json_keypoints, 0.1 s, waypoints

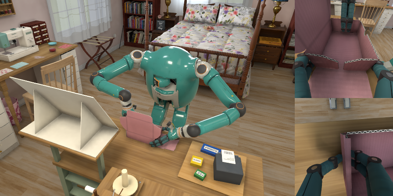R 467 -97 20, 0 15 -99, 3 99 15, 5, tips 0 -10 143, 12 12 144, -12 12 144. L 472 74 23, 0 -88 -47, -100 -1 2, 123, tips 0 64 146, 12 -79 143, -12 -73 145. Base. Camera 1393 394 884, -79 -33 -52, -39 92 1
{"right": {"points": [467.2, -114.3, 139.0, 466.9, -109.2, 18.4, 467.8, -84.3, 22.1], "thumb": [0.0, -10.1, 143.5], "index": [11.5, 12.1, 144.2], "middle": [-11.5, 12.2, 144.3]}, "left": {"points": [471.8, 180.1, 79.3, 400.2, 73.7, 23.9, 543.3, 75.0, 21.5], "thumb": [0.0, 63.9, 145.6], "index": [11.5, -79.3, 143.5], "middle": [-11.5, -73.3, 144.9]}, "base": [0.0, 0.0, 0.000]}

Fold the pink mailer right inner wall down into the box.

{"right": {"points": [467.0, -70.4, 134.9, 466.0, -102.2, 18.7, 466.7, -82.5, 15.1], "thumb": [0.0, 1.5, 138.9], "index": [11.5, 7.4, 142.9], "middle": [-11.5, 6.4, 142.3]}, "left": {"points": [471.5, 178.6, 79.0, 407.3, 72.5, 23.4, 534.8, 73.1, 21.4], "thumb": [0.0, 58.0, 146.8], "index": [11.5, -75.3, 145.1], "middle": [-11.5, -68.1, 146.9]}, "base": [0.1, 0.0, 0.000]}
